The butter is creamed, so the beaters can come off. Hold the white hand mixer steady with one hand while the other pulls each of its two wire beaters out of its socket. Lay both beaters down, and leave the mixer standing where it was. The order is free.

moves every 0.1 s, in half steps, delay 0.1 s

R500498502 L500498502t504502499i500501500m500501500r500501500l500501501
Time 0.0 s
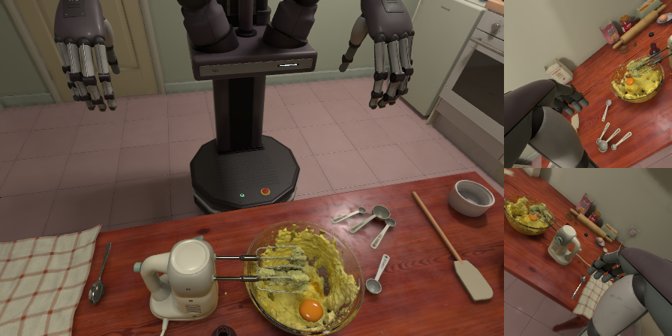C544 R436567378500600500522500402114t515476637i521609641m504609641r487610636l472611618e428476488 L554562377500600500478500598114t515524637i521391641m504391641r487390636l472389618e564479492

Lt505513494i500515501m500519500r500518501l499498498
Lt505518490i501527503m500525500r499526502l498506503
Li503525502m499519503r496524501l497523508
Li502523500m500524495r497520501l493524508
L502498504i500522498m500524493r499519500l493525506
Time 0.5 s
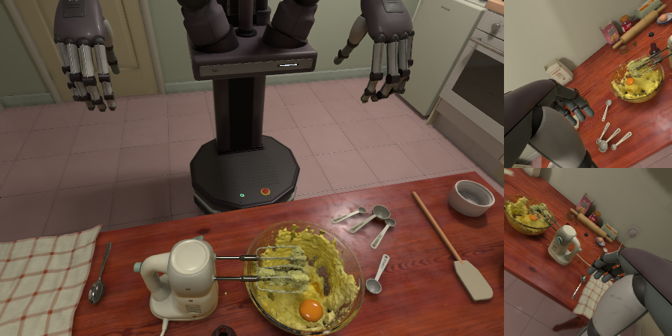C544 R436567378500600500522500402114t515476637i521609641m504609641r487610636l472611618e428476488 L554562377500600500478500598110t521542628i523418643m503415642r485417638l469405625e564479492

Li499520497m501524492r502518499l496525502
Li498519496m501521489r503518498l499524500
Li498518496m501520488r503518497l504523498
Li498514496m501518486r502514497l506522495
Li499508498m500516485l507521494
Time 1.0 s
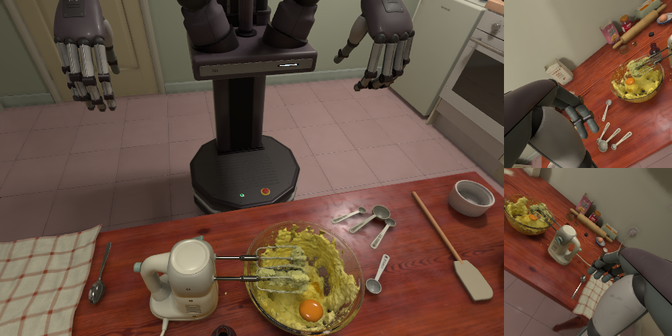C544 R436567378500600500522500402114t515476637i521609641m504609641r487610636l472611618e428476488 L554562377500600500478500598075t521543627i521451638m505454625r487448635l465443626e564479492

Lm501514484l507520491
Lm500513483l508518489
Lm500510482l508517488
Lm500506485l506514487
Lm500502488l504509489
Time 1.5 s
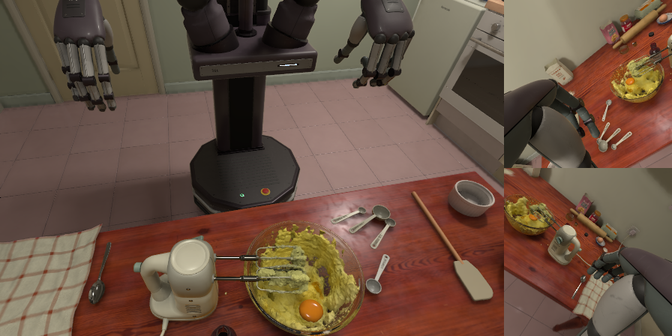C544 R436567378500600500522500402114t515476637i521609641m504609641r487610636l472611618e428476488 L554562377500600500478500598062t521543627i520456637m505476597r488452634l478475610e564479492

Lm500499492l502505492
Ll501503493
L502498504l501502493
Ll501501493
Ll501501493
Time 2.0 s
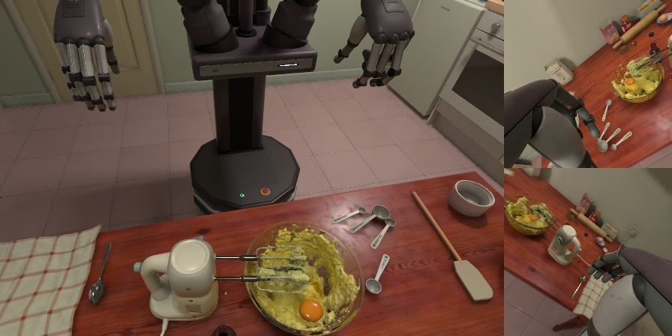C544 R436567378500600500522500402114t515476637i521609641m504609641r487610636l472611618e428476488 L554562377500600500478500598062t521543627i520456637m505476586r488452634l481484595e564479492

Ll501500493
Ll500500493
Ll500500493
R502498504 Ll500500493
R502504504e500508498 L500504504l500499493e500508500
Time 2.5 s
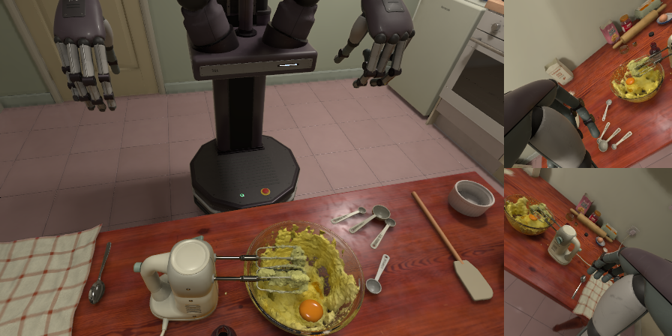C544 R436567378500600500522500402114t515476637i521609641m504609641r487610636l472611618e428476488 L554562377500600500478500598062t521543627i520456637m505476586r488452634l482484583e564479492

R502516502e500520498 L500518504l500498494e500520500
R502534502e500536498 L500534504l500498494e500536500
R502550502e502548496 L500550502l500498494e500548498
R500562502e502556494 L500562502l499498494e498556496
R500564502e502558496 L502564502l499497494e498558496
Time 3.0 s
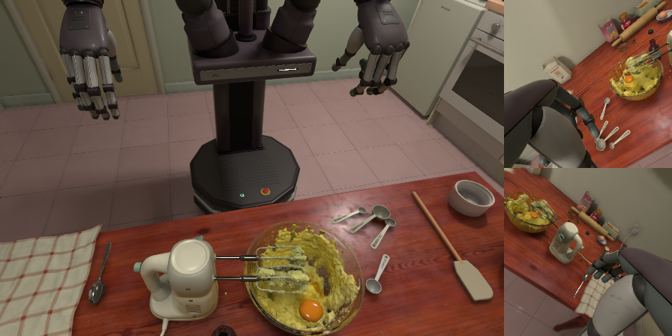C544 R436573378500600500522500402114t515476637i521609641m504609641r487610636l472611618e428480488 L554568377500600500478500598062t521543627i520456637m505476586r488452634l482481572e564484492

R500562504e500558496 L502562502l499497494e498558496
R500558504e500556498 L502558502l499497494e500558498
R500554504e500556498 L500556504l499496495e500556498
R502550502e500556500 L500552504l499496495e500556500
R502550502e500556500 L500552502l499496495e500556500
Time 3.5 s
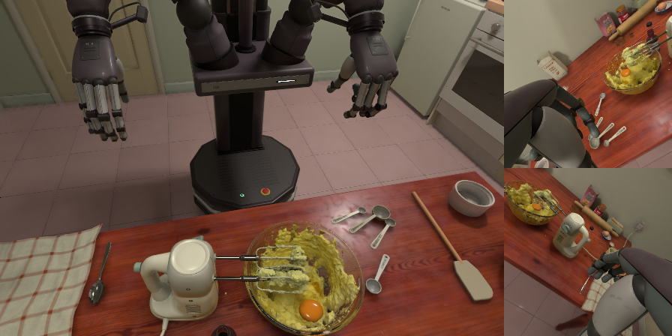C544 R436585378500600500522500402114t515476637i521609641m504609641r487610636l472611618e428491487 L554580377500600500478500598062t521543627i520456637m505476586r488452634l480476563e564495491

R502552502e500556498 L500552502l499496496e500556500
R500552502e500556498 L502552502l499496496e500556498
R500554502e500556498 L502554502e500556498
R500554502e502556498 L502554502e500556498
R500554502e502556498 L500554502e500556498
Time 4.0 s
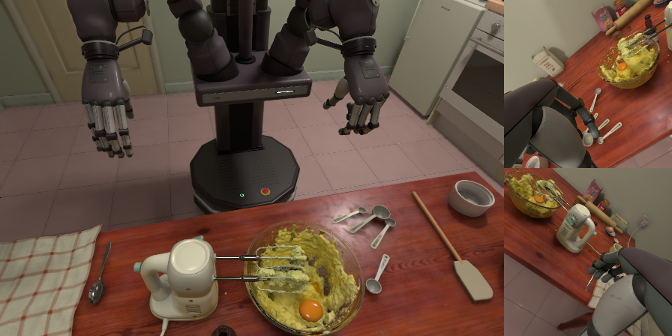C544 R436596378500600500522500402114t515476637i521609641m504609641r487610636l472611618e428503487 L554591377500600500478500598062t521543627i520456637m505476586r488452634l479470556e564506492

R502552502e502556500 L500552502e500556500
R502546502e500556502 L500548504e502556502
R502536502e500552504 L500538504e502552502
R500522502e500536504 Le502536502
L502510502
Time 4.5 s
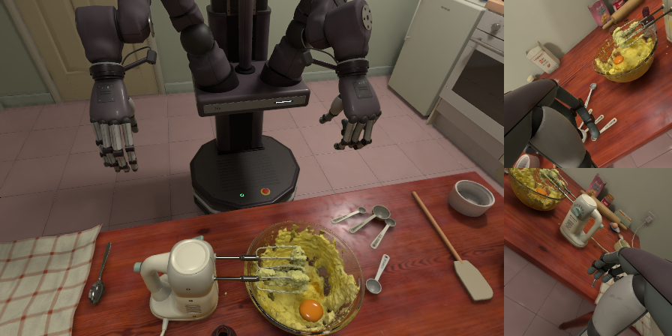C544 R436606378500600500522500402114t515476637i521609641m504609641r487610636l472611618e428514488 L554601377500600500478500598062t521543627i520456637m505476586r488452634l479470556e564517492

hold
hold
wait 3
L500498502
L494500500498502502500
L482500495498508502500
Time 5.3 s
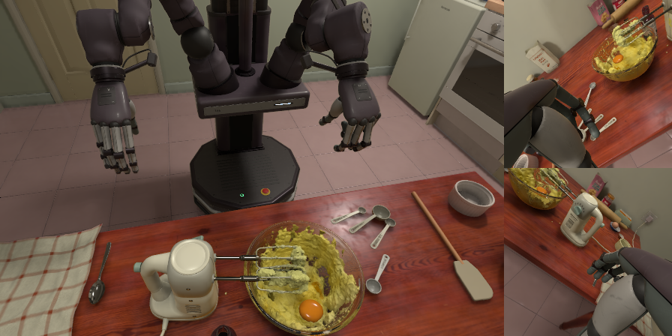C544 R436607378500600500522500402114t515476637i521609641m504609641r487610636l472611618e428516488 L554602377500600500478500598062t521543627i520456637m505476586r488452634l479470556e564519492

L461504491496516506500
L441504482495526508500
L418506478493534513500e491512479
L400504471487542515500e488514473
L379500466481548517500e484516469
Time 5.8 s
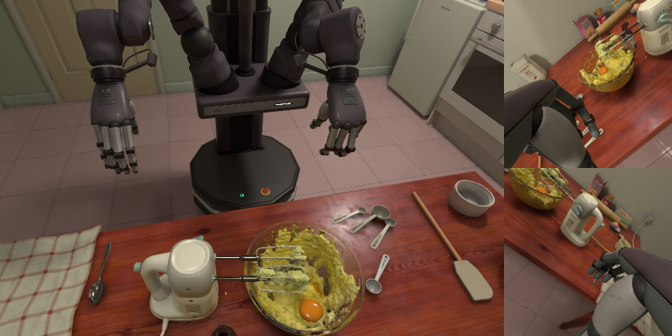C544 R436607378500600500522500402114t515476637i521609641m504609641r487610636l472611618e428516488 L544603374495600498492502600062t521543627i520456637m505476586r488452634l479470556e564520490

L363496461475552520500e488520465
L351490458467554520500e487524461
L343480457461554523500e489528457
L341470455453550523500e489530455
L344460453446544526500e489534453
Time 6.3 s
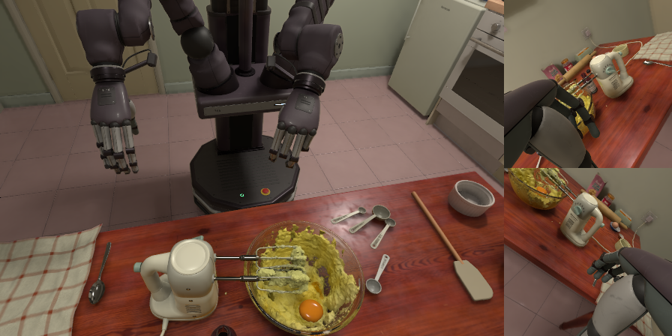C544 R436607378500600500522500402114t515476637i521609641m504609641r487610636l472611618e428516488 L515601365479596484527522594062t521543627i520456637m505476586r488452634l479470556e561524483

L352450450440536526500e489536453
L366440447436524525500e491540451
L386434448435512523500e493542452
L410432446435498521500e493544452
L436436446441486518500e495544454
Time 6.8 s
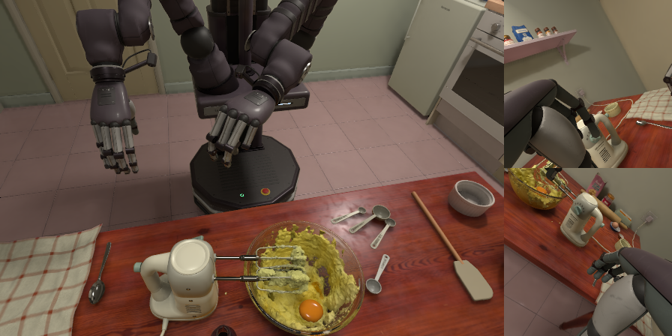C544 R436607378500600500522500402114t515476637i521609641m504609641r487610636l472611618e428516488 L485590353458578454537561570062t521543627i520456637m505476586r488452634l479470556e558531474

L460442447447474514500e495546456
L485452451457466511500e497546458
L505468456464458504500e497546460
L521480460474454502500e498544464
L532494468484452497500e498542466
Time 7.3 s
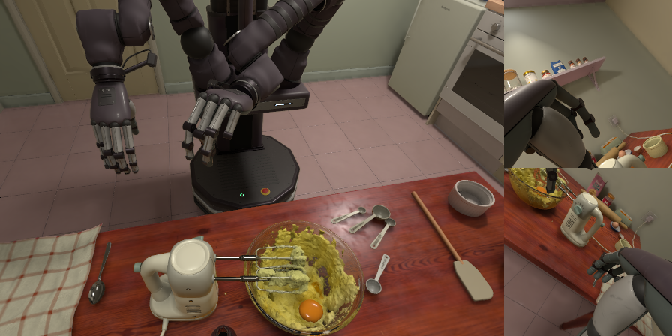C544 R436607378500600500522500402114t515476637i521609641m504609641r487610636l472611618e428516488 L480579341465555424520583551062t521543627i520456637m505476586r488452634l479470556e557539466

L538506475494454494500e496538470
L541516483502456494500e498534474
L537520491506462494500e496530478
L534522496508468493500e497526482
L530522500510474493500e499522486
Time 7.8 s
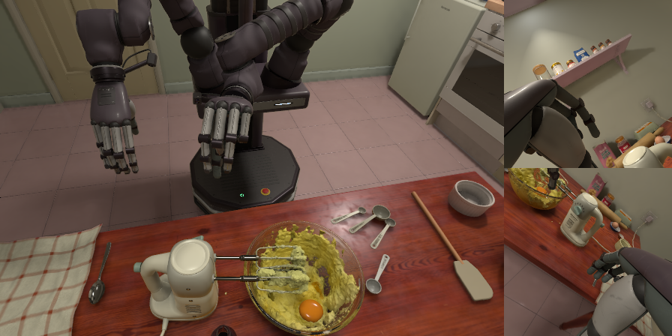C544 R436607378500600500522500402114t515476637i521609641m504609641r487610636l472611618e428516488 L488581336491553416507584553062t521543627i520456637m505476586r488452634l479470556e556546461

L524516502508480495500e499516490
L516510503506488496500e499512492
L508504503504494498500
hold
hold
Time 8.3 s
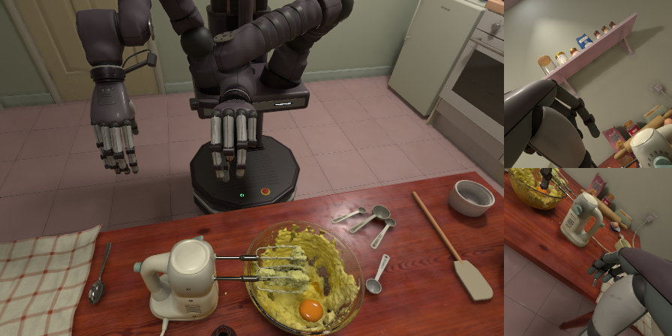C544 R436607378500600500522500402114t515476637i521609641m504609641r487610636l472611618e428516488 L492584336502557418504582557062t521543627i520456637m505476586r488452634l479470556e556549459

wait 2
R506496496500502498500t500504501i500498500m500499500r500497500l500498501
R511494487t500515505i500492502m500495501 L502500500
R522490470500506494500t500508503i500494501m500495500 L502502496
R531484454499510490500t500497499i500500499m500499500 L502506494
R542480435499514486500 L501510490
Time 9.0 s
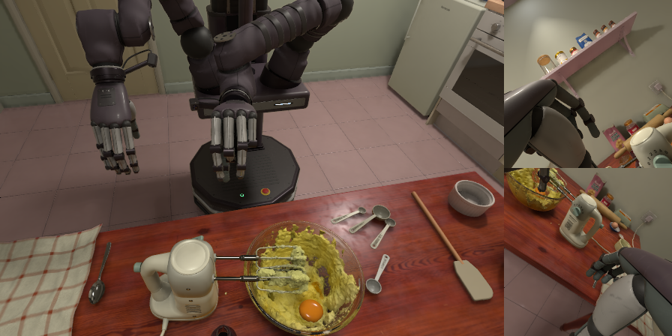C544 R437606376501600500521500402103t515486641i521603642m504605641r487607636l472609619e429516487 L492584335502558418504582558062t521543627i520456637m505476586r488452634l479470556e556550458

R550476418499516482500i500503499 L501514488
R558474408499518480500 L501518484
R559472404498518478500 L503520480
R561472404498518478500 L502524476
R561472404498520478500 L502528472
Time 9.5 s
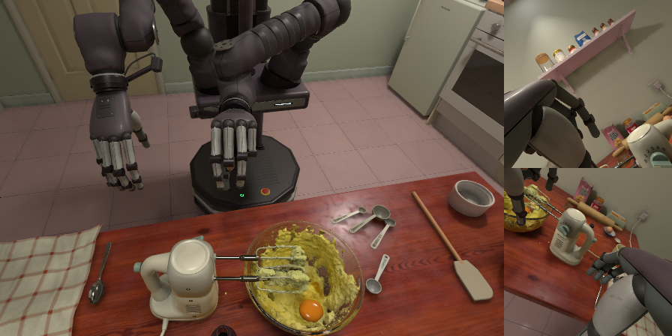C544 R447602360513599499510498401113t515478638i521606640m504607641r487607636l472609619e433520474 L492588332502558418504582558062t521543627i520456637m505476586r488452634l479470556e555552457

R561472402498520478500 L502530468
R561472402498520478500 L502532468
R561472402498520478500 L504532468
R561472404498520478500 L504532468
R561472404498520478500 L504530472
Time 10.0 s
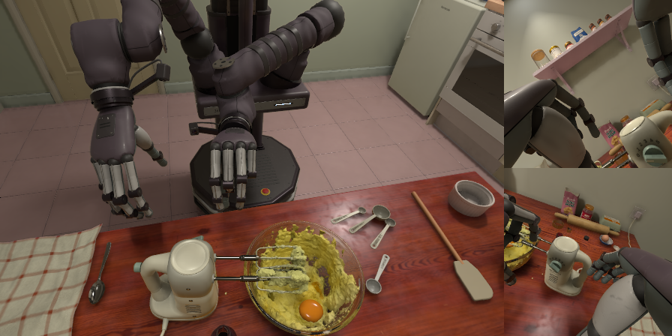C544 R460597340528596496496497400113t515478638i521606640m504607641r487607636l472609619e440528459 L492594326502558418504581558062t521543627i520456637m505476586r488452634l479470556e551559453

R561474404498520478500 L502526474
R561480404496520478500 L503522480
R562488406497518480500 L503518482
R554502416499516482500 L501514486
R545512431499514484500 L501510488
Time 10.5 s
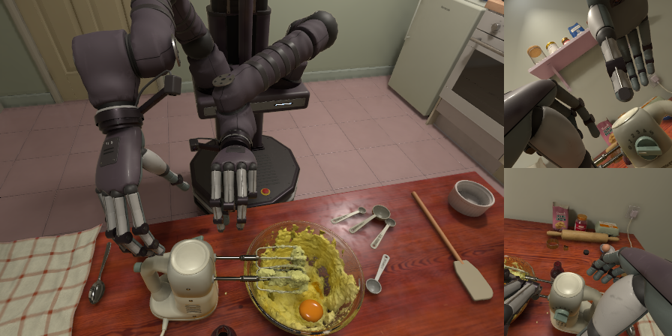C544 R472593320541591491482499402113t515478638i521606640m504607641r487607636l472609619e449541443 L493600320502558418504581558062t521543627i520456637m505476586r488452634l479470556e548564451

R533518450499512488500 L501506492
R520514469497508490500
R513508485 L502500500
hold
hold
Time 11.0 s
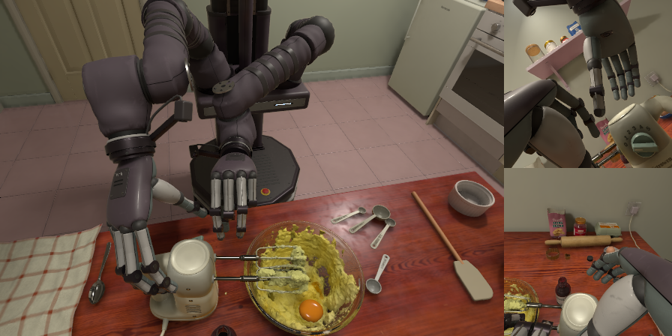C544 R479595309548587488475500403113t515478638i521606640m504607641r487607636l472609619e456554434 L493602318502558418504582558062t521543627i520456637m505476586r488452634l479470556e546567450

hold
hold
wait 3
R502496506
hold
hold
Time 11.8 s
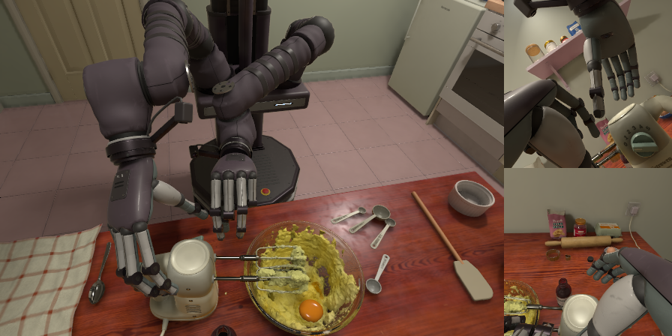C544 R479595308548587487475500403113t515478638i521606640m504607641r487607636l472609619e456554434 L493602318502558418504582558062t521543627i520456637m505476586r488452634l479470556e546567450

hold
R502506506500502500500t500504501i500496500m500497500r500496500l500497501
R502516506500504500500t500508501i500494500m500496500r500495500l501492501
R500532506500506500500i500494500m500495500r500495500
R500542506500506500500t500506500i500494500m500495500r500495500l500495500
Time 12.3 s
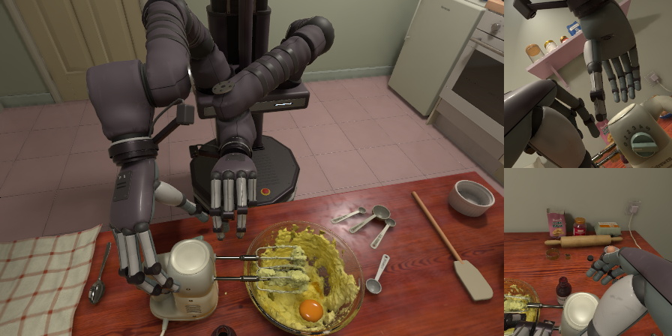C544 R480597309548587487474500403103t515484640i521602640m504603641r488603636l473602621e456553435 L493602318502558418504582558062t521543627i520456637m505476586r488452634l479470556e546567450

R498542504t500506500i500494500m500495500r500495500l500495500
R500536504t500506500i500494500m500495500r500495500l500494500
R500522504t500506500i500494500m500495500r500495500l500495500
Rt500505500i500494500m500495500r500495500l500495500
Rt500505500i500494500m500495500r500495500l500495500
